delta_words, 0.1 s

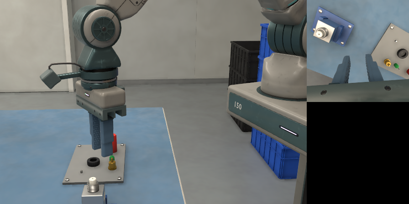R -99 282 601, 0 100 -1, -58 0 82, 29. Camera 395, 0 31 95, 100 0 0

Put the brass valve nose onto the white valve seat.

R right 2 down 9 away 47 ccw 8
